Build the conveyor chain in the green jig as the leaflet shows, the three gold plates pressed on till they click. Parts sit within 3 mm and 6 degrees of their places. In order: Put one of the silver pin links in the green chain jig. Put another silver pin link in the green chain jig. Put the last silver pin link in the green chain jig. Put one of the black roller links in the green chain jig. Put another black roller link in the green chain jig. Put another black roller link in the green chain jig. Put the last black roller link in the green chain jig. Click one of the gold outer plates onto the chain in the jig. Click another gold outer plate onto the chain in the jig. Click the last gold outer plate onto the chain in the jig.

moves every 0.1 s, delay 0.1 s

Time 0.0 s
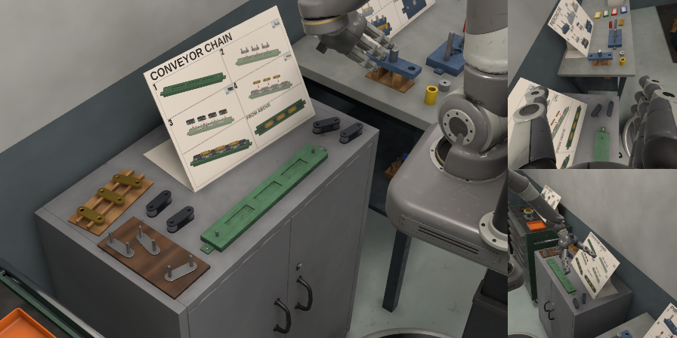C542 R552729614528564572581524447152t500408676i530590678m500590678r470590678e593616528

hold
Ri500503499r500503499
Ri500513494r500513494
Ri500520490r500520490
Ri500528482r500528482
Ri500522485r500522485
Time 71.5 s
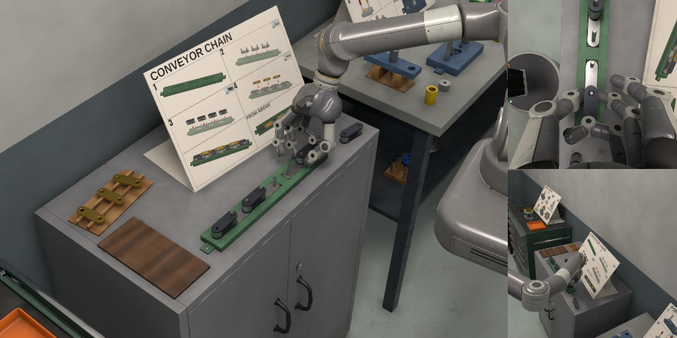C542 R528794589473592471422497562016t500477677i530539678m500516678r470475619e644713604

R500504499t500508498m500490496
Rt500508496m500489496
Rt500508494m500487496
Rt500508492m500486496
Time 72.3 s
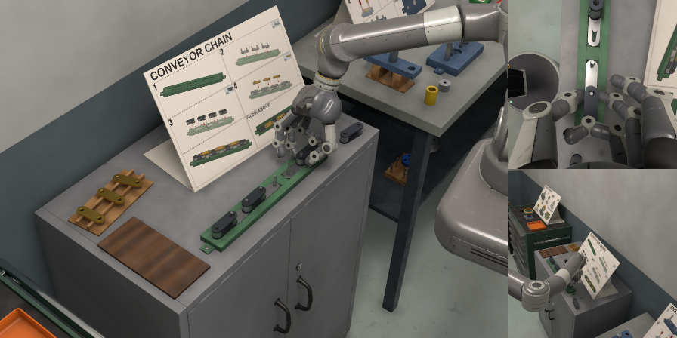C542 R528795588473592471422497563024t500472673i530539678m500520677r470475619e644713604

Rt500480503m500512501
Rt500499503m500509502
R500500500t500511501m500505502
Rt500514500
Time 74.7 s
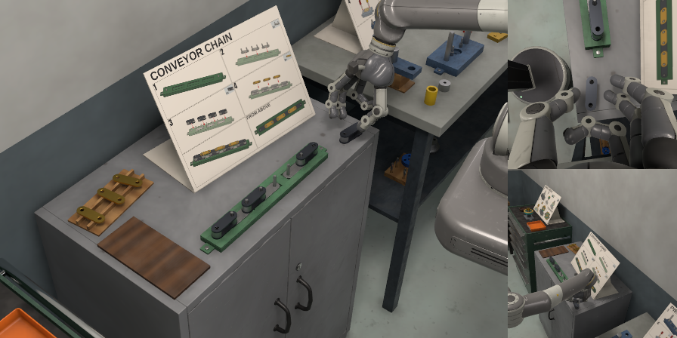C542 R561790618470591473434500575041t500467676i530539678m500531678r470475619e670711595

R500517500
R500517500
R501514500e501514499
R501510500e501511499
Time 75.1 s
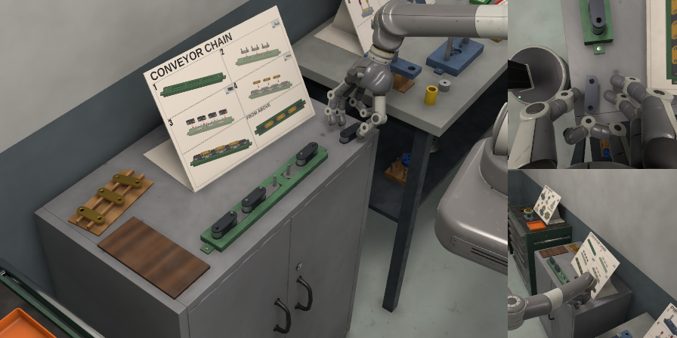C542 R561796618470591473433500575041t500467676i530539678m500531678r470475619e670714595

R500507500
R500504500
hold
hold
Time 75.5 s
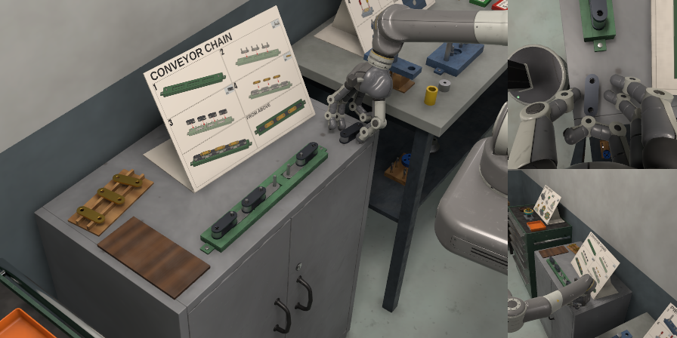C542 R561799618470591473434500575041t500467676i530539678m500531678r470475619e670717595

Rt500513500m500491502
hold
Rt500518500m500490501
Rt500514499m500488499
Rt500514498m500487498
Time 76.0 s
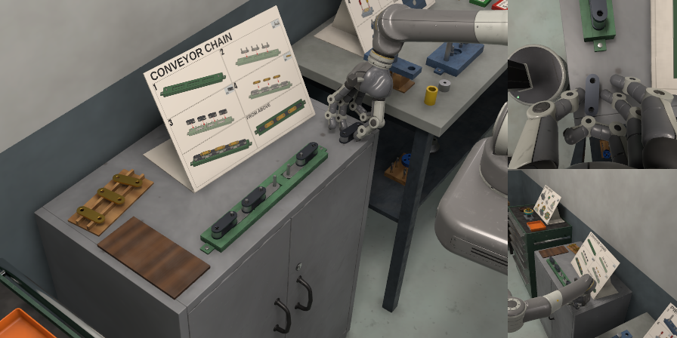C542 R561798618470591473434500575023t500478676i530539678m500524680r470475619e670717595

Rt500509498m500487498
Rt500504498m500487497
Rt500499498
Rt500495497
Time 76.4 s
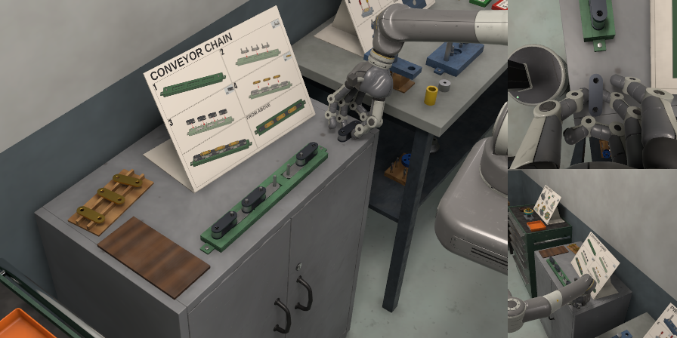C542 R561798618469591473434500575015t500484676i530539678m500522680r470475619e670717595

Rt500493497
Rt500494496
Rt500496498
Rt500501500m500494498
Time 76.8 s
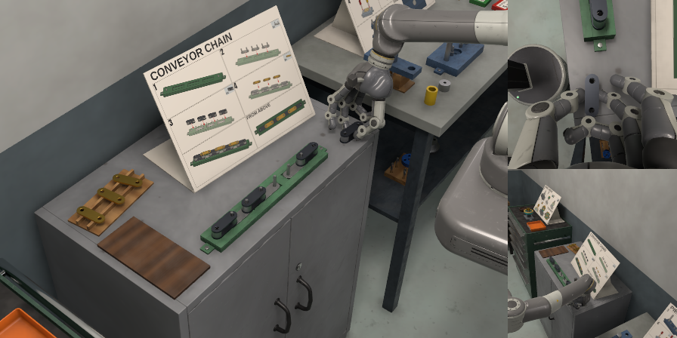C542 R561799618470591473434500575016t500475674i530539678m500515679r470475619e670717595

R500493500t500506502m500494498
R500485500t500507502m500495499
R500478500
R500473500
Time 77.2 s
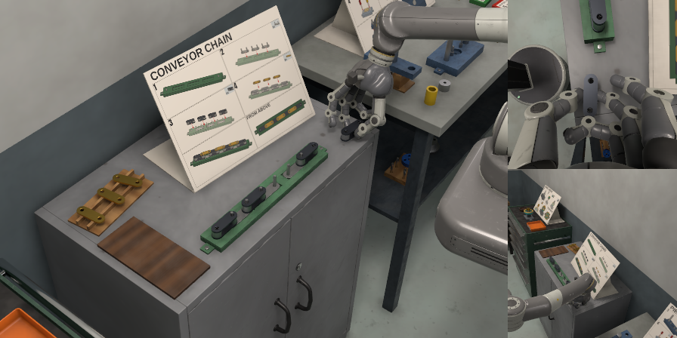C542 R561796618470591473434500575015t500475676i530539678m500513679r470475619e670715595

R500480500
Rt500503499m500493497
R499499500
hold
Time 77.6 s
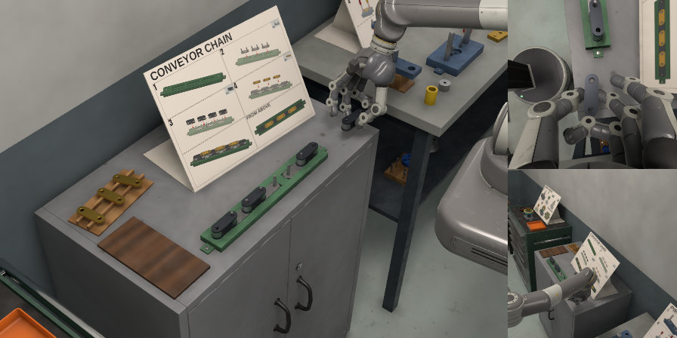C542 R561788618470591473434500575015t500476676i530539678m500514679r470475619e670710594

R499499499
R494496494500499500500
R487492487501498501500
R478492477501498501500
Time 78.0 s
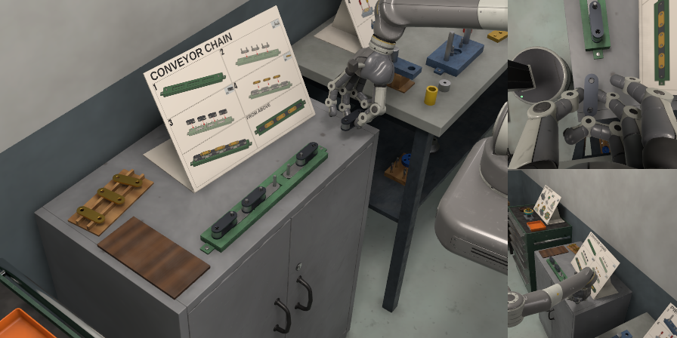C542 R559787616470591473433500574014t500476676i530539678m500513679r470475619e669709595

R470493469501497501500e483497508
R466495467501497501500e481498509
R465496467501497501500e477498510
R466497466501496501500e476498510
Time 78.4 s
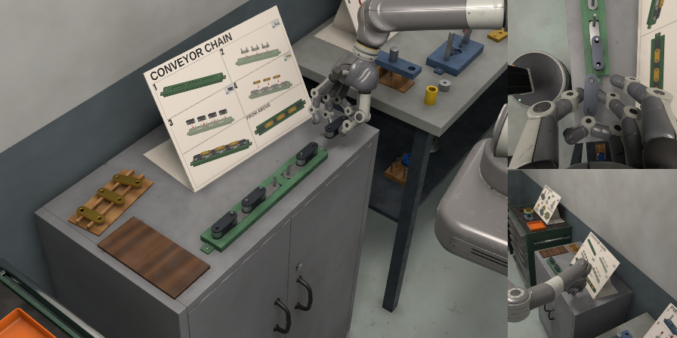C542 R548785604470591473430498571014t500476676i530539678m500513679r470475619e663707598

R466498466501496502500e475498509
R466497467501497502500e472500509
R466498466501497502500
R466499466501497502500
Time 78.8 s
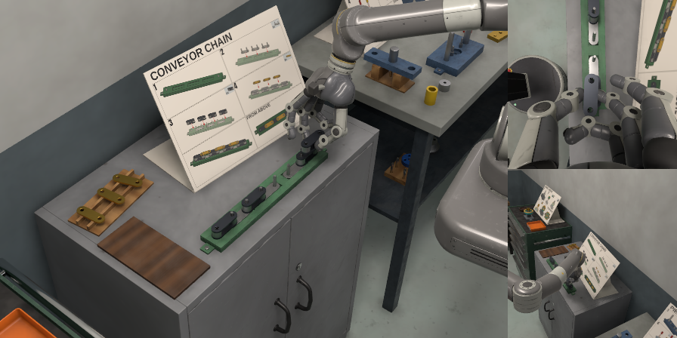C542 R532784589470591473426496567014t500476676i530539678m500513679r470475619e651707602

R467501466501496502500
R473503473
R482505482501498501500e480505503
R492503491
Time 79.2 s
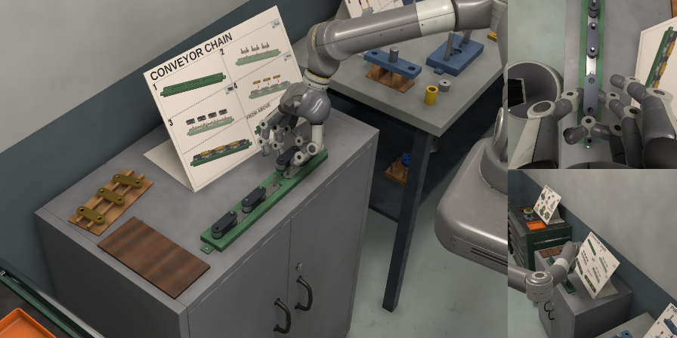C542 R518784575470591473423493564014t500476676i530539678m500513679r470475619e636705605

hold
R500499500
hold
hold
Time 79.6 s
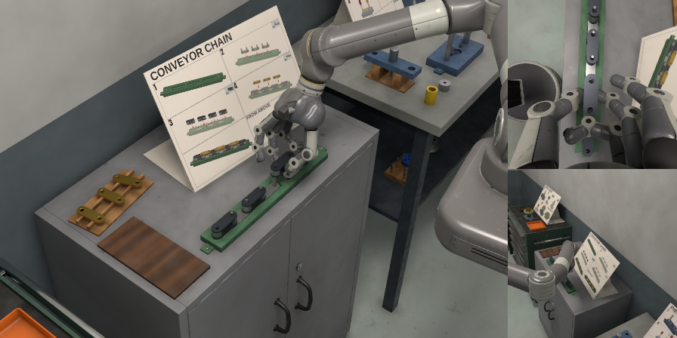C542 R516785573469591473422492563014t500476676i530539678m500513679r470475619e634707606

R500502501499501500500
R500504501498501499500
R499506501499501499500
R499508500
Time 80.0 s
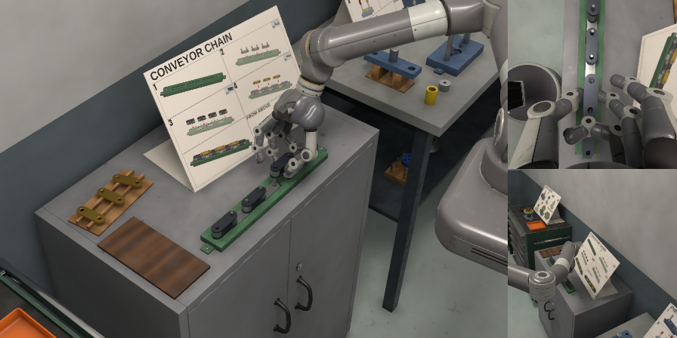C542 R516787573470591472423494564014t500476676i530539678m500513679r470475619e633708606

R500506500
R501502500
R501500500
hold
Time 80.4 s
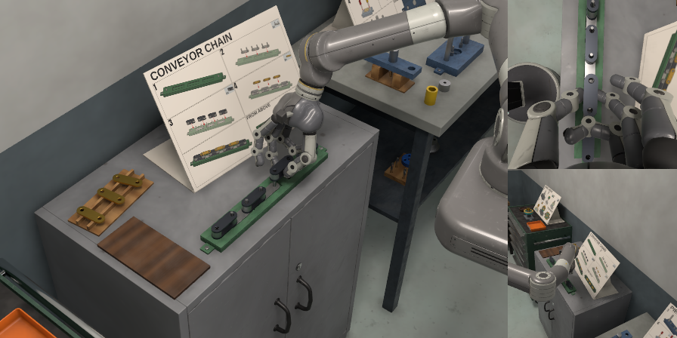C542 R516789573470591472423494564014t500476676i530539678m500513679r470475619e633709606

R500500500
R500505500
R500511500
R500512500
R500509500
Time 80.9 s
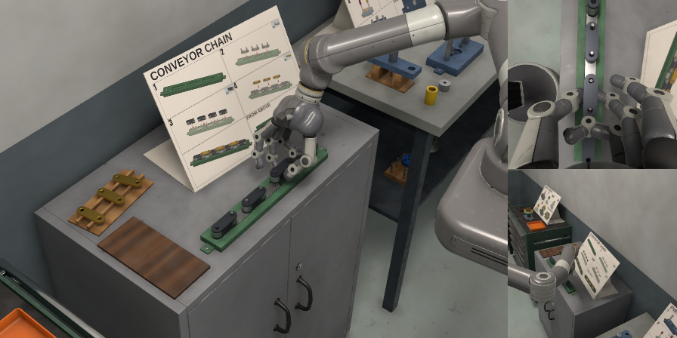C542 R516792573470591472423494564014t500476676i530539678m500513679r470475619e633710606

R500505500
hold
hold
Rt500485499m500509499
